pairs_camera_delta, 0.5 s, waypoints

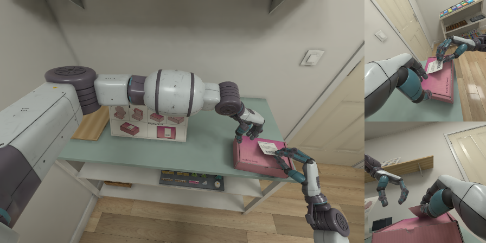R 408 142 642, -55 -44 71, 40 -89 -24, 0, tips 22 49 153, 31 64 154, 6 69 154. L 271 68 651, 6 73 68, -93 29 -23, 37, tips 22 -29 153, 30 -87 154, 6 -87 154. Base. Head 6 47. Camera 1484, 0 -68 -73

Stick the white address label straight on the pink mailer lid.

R: position x=-1 y=+17 z=+7 rotation rx=-0.2 ry=-0.1 rz=-0.1 thumb thumb_x=+2 thumb_y=+7 thumb_z=-2 index index_x=-1 index_y=-7 index_z=-3 middle middle_x=+0 middle_y=-2 middle_z=-1 | L: position x=+17 y=-26 z=+32 rotation rx=-3.6 ry=+5.3 rz=+6.7 thumb thumb_x=+0 thumb_y=-1 thumb_z=+0 index index_x=+0 index_y=+1 index_z=+0 middle middle_x=+1 middle_y=+0 middle_z=+0 | base forward=+0 left=+0 turn_left=+0.0
